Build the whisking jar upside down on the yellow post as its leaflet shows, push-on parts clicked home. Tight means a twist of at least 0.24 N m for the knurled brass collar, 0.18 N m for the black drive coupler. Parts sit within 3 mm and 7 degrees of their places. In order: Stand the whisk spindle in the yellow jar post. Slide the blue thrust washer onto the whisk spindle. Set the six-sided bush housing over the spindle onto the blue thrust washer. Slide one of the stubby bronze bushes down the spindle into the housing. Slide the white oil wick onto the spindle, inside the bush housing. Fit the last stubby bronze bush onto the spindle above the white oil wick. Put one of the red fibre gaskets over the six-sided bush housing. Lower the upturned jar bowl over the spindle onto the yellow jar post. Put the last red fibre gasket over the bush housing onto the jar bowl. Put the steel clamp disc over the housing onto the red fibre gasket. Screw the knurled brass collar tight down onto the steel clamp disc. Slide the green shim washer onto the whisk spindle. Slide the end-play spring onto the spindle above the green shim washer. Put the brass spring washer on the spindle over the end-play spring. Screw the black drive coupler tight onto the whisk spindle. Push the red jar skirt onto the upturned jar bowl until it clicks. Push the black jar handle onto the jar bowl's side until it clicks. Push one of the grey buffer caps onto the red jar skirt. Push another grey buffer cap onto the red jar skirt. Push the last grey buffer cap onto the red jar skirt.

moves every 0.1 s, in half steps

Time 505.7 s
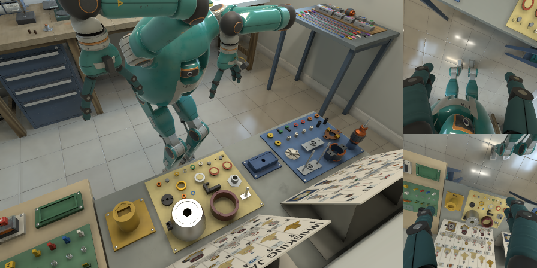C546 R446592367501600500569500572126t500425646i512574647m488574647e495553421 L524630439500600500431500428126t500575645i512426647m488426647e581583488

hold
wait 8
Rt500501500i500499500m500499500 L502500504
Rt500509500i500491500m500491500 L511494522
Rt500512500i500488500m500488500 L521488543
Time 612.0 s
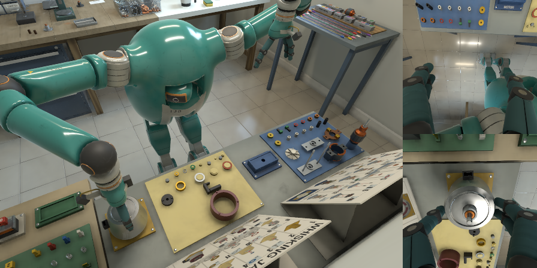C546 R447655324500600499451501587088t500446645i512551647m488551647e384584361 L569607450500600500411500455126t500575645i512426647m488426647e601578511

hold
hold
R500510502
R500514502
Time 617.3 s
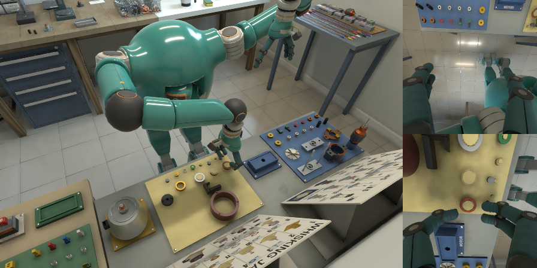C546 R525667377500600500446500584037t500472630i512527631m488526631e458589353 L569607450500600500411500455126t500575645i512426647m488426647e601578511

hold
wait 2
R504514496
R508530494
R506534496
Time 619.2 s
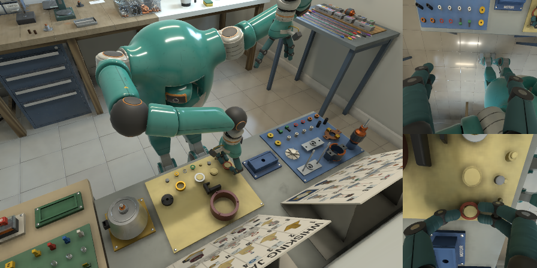C546 R527674376500600500446500584027t500476629i512520631m488520631e460593353 L569607450500600500411500455126t500575645i512426647m488426647e601578511

hold
hold
R500490498
R496480496t500503499
R478468485
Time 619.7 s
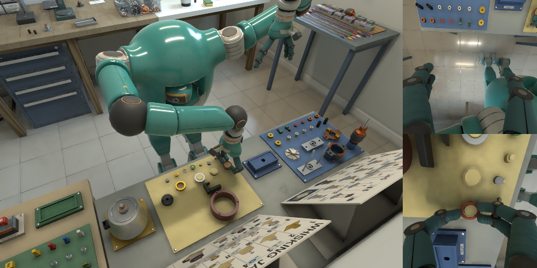C546 R526672376500600500446500584026t500476629i512520630m488519631e459592353 L569607450500600500411500455126t500575645i512426647m488426647e601578511

R455462469
R433462454
R419468446
R412470442e402476485
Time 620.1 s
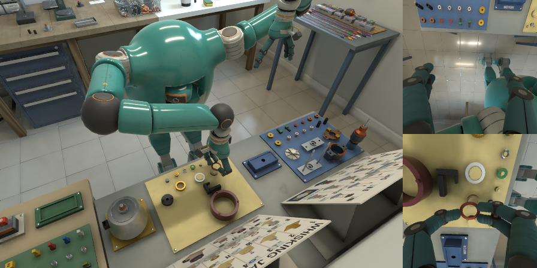C546 R513664367501600500446501584026t500476629i512520630m488519631e443587349 L569607450500600500411500455126t500575645i512426647m488426647e601578511

R412470440
R412470440
R412472442
R412470442
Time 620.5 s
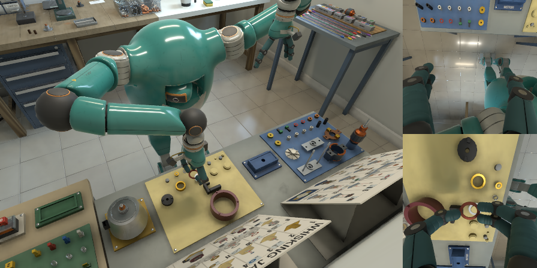C546 R494658355501600500446501584026t500476629i512520630m488519631e421584348 L569607450500600500411500455126t500575645i512426647m488426647e601578511

R414470440
R412470440500502502500e415486522
R414470440
R414470442500500502500
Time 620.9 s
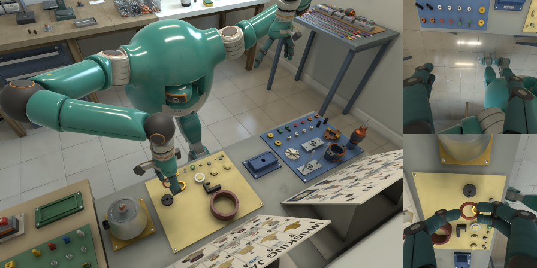C546 R475651342501600500447500585026t500476629i512520630m488519631e402581353 L569607450500600500411500455126t500575645i512426647m488426647e601578511

R412470440
R412470442
R414472442
R423486446
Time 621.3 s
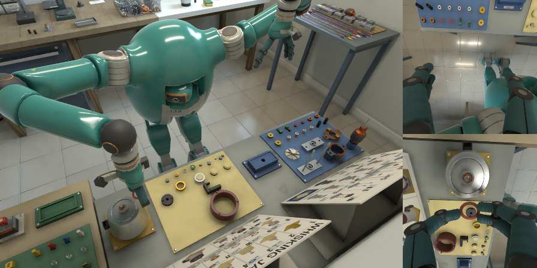C546 R456645330500600500447500585026t500476629i512520630m488519631e388582359 L569607450500600500411500455126t500575645i512426647m488426647e601578511

R435504456
R461526475
R488538490e498504500
R500530500
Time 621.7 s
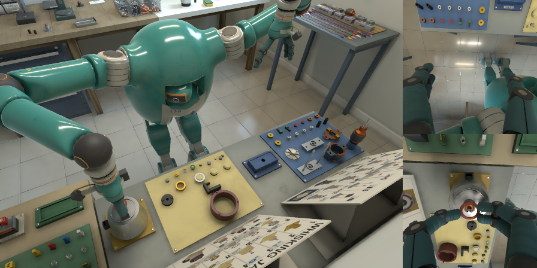C546 R447649324500600500447500585026t500476629i512520630m488519631e384583361 L569607450500600500411500455126t500575645i512426647m488426647e601578511

R502510502500500500500
hold
R500500500
hold
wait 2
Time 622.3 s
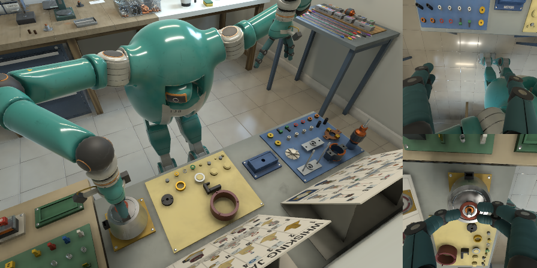C546 R447650324500600500447500585026t500476629i512520630m488519631e384583361 L569607450500600500411500455126t500575645i512426647m488426647e601578511

R502500498508500506500
R504502496516500510500
R504504496518500512500
R502504498516500512500
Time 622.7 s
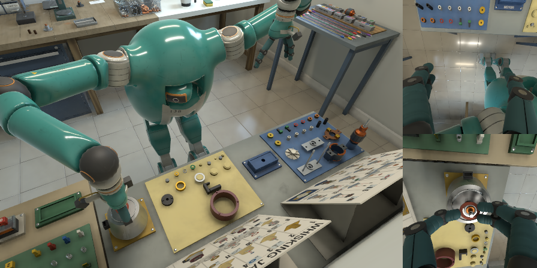C546 R447651324494599511447487584026t500476629i512520630m488519631e389584358 L569607450500600500411500455126t500575645i512426647m488426647e601578511

hold
R498502500
R496502502500500500500
R496500504
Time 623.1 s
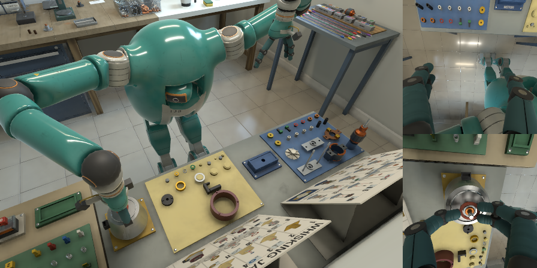C546 R447651324492599513447484584026t500476629i512520630m488519631e391584357 L569607450500600500411500455126t500575645i512426647m488426647e601578511

R498500504496500496500
R500500502490500494500
R500502502486500492500
R500502500486500490500t500504498
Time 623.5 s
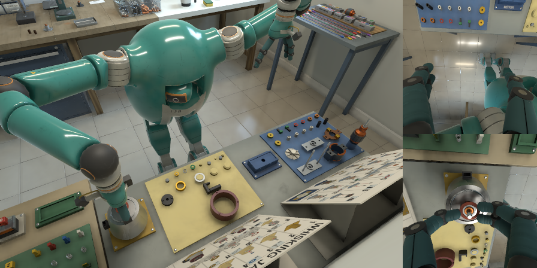C546 R447651324495600507447491584026t500476629i512520630m488519631e387584359 L569607450500600500411500455126t500575645i512426647m488426647e601578511

R500504500488500490500
R500504500492500494500
R500502500496500496500
hold
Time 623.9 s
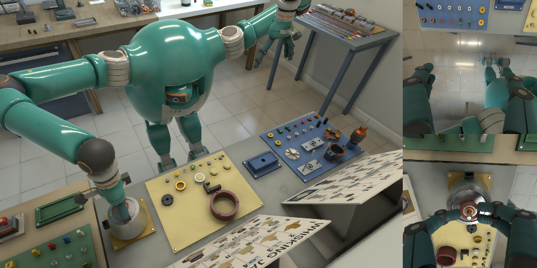C546 R447652324500600501447500585026t500476629i512520630m488519631e384584361 L569607450500600500411500455126t500575645i512426647m488426647e601578511

hold
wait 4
R502508498
R500516498
R500520500
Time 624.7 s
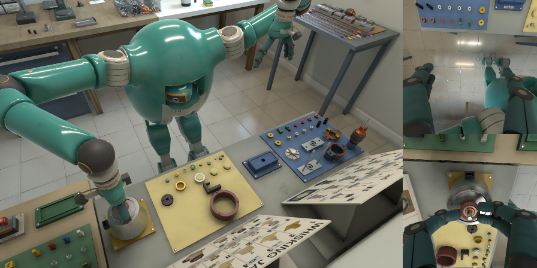C546 R447652324501600500447500585026t500477628i512520630m488520631e384584361 L569607450500600500411500455126t500575645i512426647m488426647e601578511

R500524500
R498526500
R498524500
R498518500
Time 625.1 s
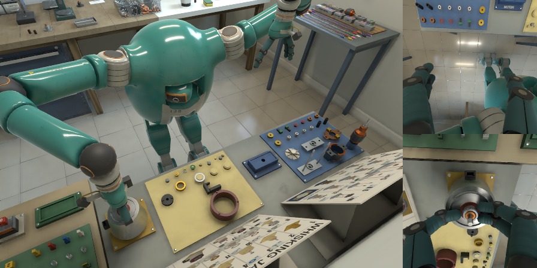C546 R447655324501600500447500585026t500477628i512520630m488520630e384585361 L569607450500600500411500455126t500575645i512426647m488426647e601578511

hold
hold
R498508502
R498500502t500502500i500498500m500498500
R498498500t500501500i500499500m500499500
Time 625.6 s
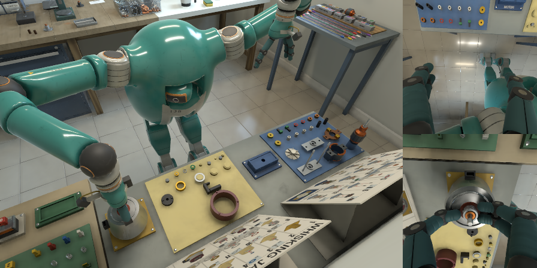C546 R447655324500600500447500585026t500477628i512520631m488520631e384585361 L569607450500600500411500455126t500575645i512426647m488426647e601578511

Rt500499500i500501500m500501500
Rt500498500i500503500m500503500
Rt500496500i500504500m500504500
Rt500495500i500505499m500505499
R500500500
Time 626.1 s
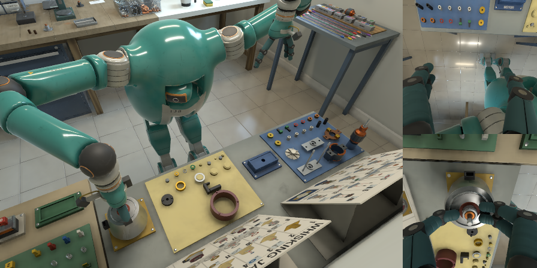C546 R447655324500600501447500585032t500474628i512523630m488523630e384585361 L569607450500600500411500455126t500575645i512426647m488426647e601578511

Ri500503500
Rt500499500m500501500
Rt500499500
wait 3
Ri500502501
hold
hold
R500480500i500502501
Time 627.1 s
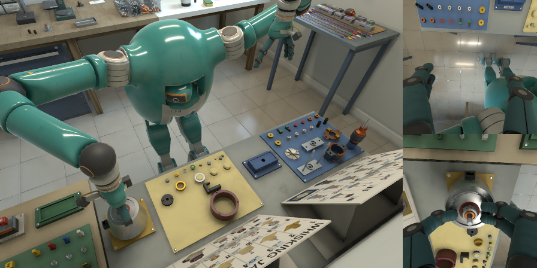C546 R447655324500600501447500585036t500472628i512525630m488525630e384585361 L569607450500600500411500455126t500575645i512426647m488426647e601578511

R502458502t500498501i500505501m500503501
R510446508498504500500t500499501i500503500e504480504
R522456517500510502500t500500501
R547484535500520500500i500499500
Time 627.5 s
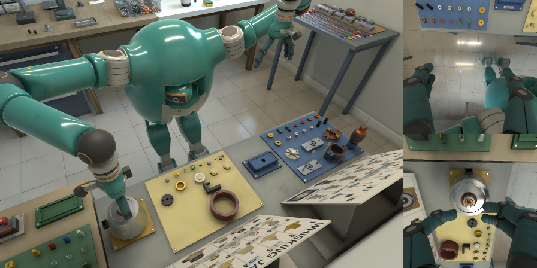C546 R449645326500600500449500586040t500471629i512528631m488527631e385582361 L569607450500600500411500455126t500575645i512426647m488426647e601578511

R567514548500528500500i500499500
R576528556500532500500
R576530558500532500500e553496475
R576530558500532500500
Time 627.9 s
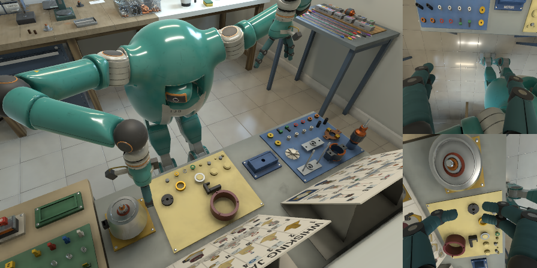C546 R463649335500600500467500594039t500471629i512528631m488527631e394581356 L569607450500600500411500455126t500575645i512426647m488426647e601578511

R576528558500532500500
R578532558500534500500
R576532558500534498500
R576530558500532498500e580504482
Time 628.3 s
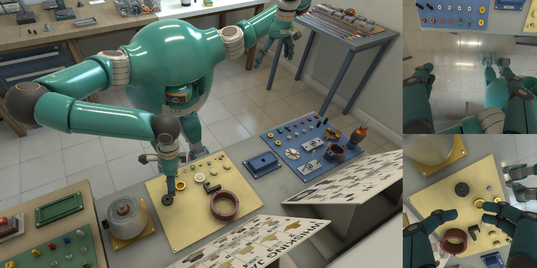C546 R482656349500600500493500600039t500471629i512528631m488527631e409582350 L569607450500600500411500455126t500575645i512426647m488426647e601578511

R576528556500532500500e584502486
R578528556500532500500e588504490
R571530554500530498500e582510494
R549532539500522498500
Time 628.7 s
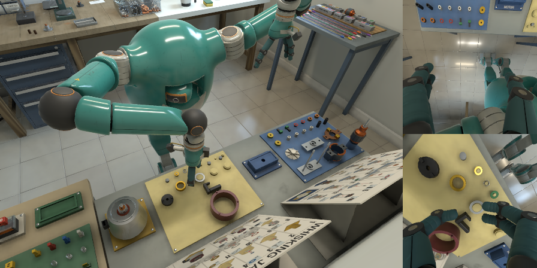C546 R496662360499600500514500599039t500471629i512528631m488527631e428584348 L569607450500600500411500455126t500575645i512426647m488426647e601578511

R525532521500512500500
R508522508500506500500
R502508502
hold
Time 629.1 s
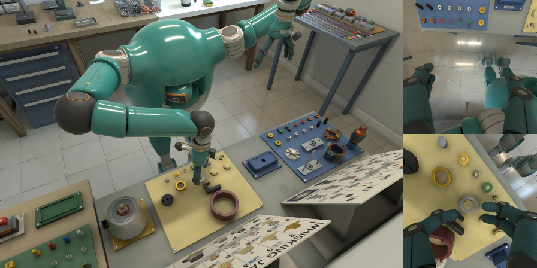C546 R501667364499600500522500597039t500471629i512528631m488527631e433586348 L569607450500600500411500455126t500575645i512426647m488426647e600578511

hold
hold
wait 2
R500514496
R500528492
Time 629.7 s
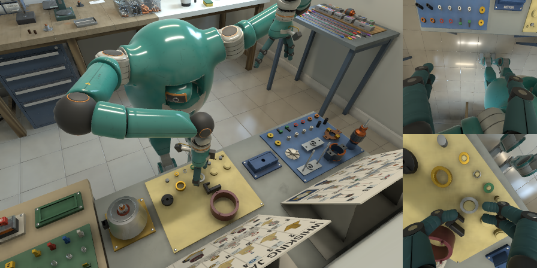C546 R501669363500600500522500597039t500471629i512528631m488527631e433586347 L569607450500600500411500455126t500575645i512426647m488426647e600578511

R500532494500498498500
R500528498
R500518500500500500500
hold
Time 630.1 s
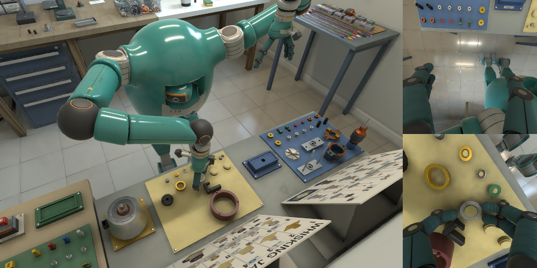C546 R501674363500600500522500598039t500471629i512528631m488527631e433590347 L569607450500600500411500455126t500575645i512426647m488426647e600578511

hold
Rt500504501i500496500m500496500
Rt500505501i500495500m500495500
Ri500495500m500495500
Rt500503500i500495500m500495500
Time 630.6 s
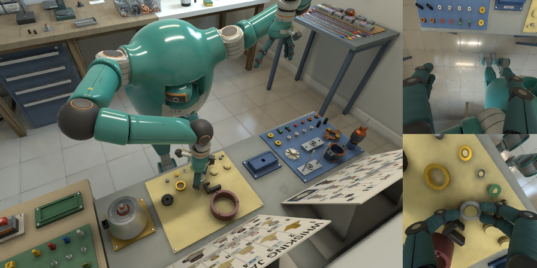C546 R501674363500600500522500598030t500476630i512523631m488523631e434590347 L569607450500600500411500455126t500575645i512426647m488426647e600578511

Rt500502500i500495500m500495500
Rt500498500i500499500m500495500
Rt500499499i500499499m500500499
Rt500502498i500498499m500499499
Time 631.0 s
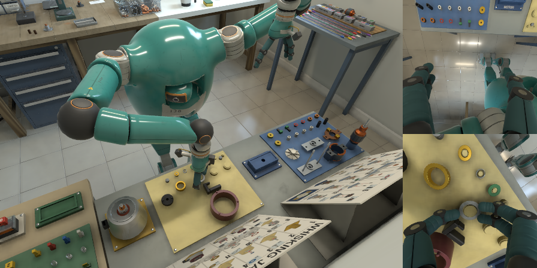C546 R501674363500600500522500598029t500475630i512521631m488520631e434590347 L569607450500600500411500455126t500575645i512426647m488426647e600578511

Rm500499499
Rt500503499i500496499m500497499
hold
hold
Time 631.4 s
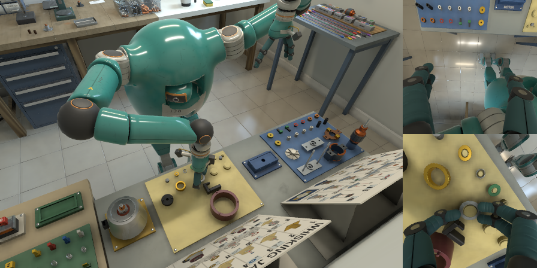C546 R501674363500600500522500598026t500476629i512520630m488519630e434590347 L569607450500600500411500455126t500575645i512426647m488426647e601578511

R500490498
R498478498t500503499
R486462488
R469452479
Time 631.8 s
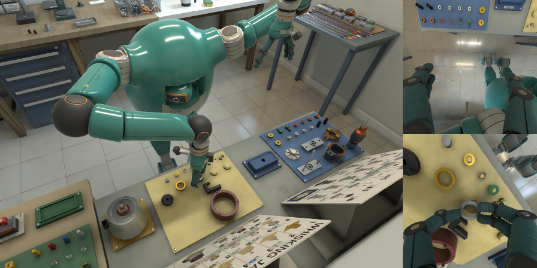C546 R499668361500600500522500598026t500476629i512520630m488519630e431588347 L569607450500600500411500455126t500575645i512426647m488426647e601578511

R449452461
R431458448e416474510
R420460440
R418458440
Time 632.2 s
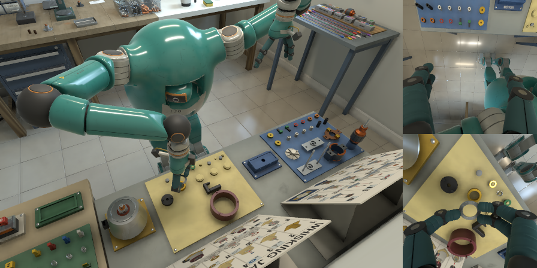C546 R484659350501600500522500598026t500476629i512520630m488519630e414582349 L569607450500600500411500455126t500575645i512426647m488426647e600578511

R420460442
R420460440
R422460440
R420460440
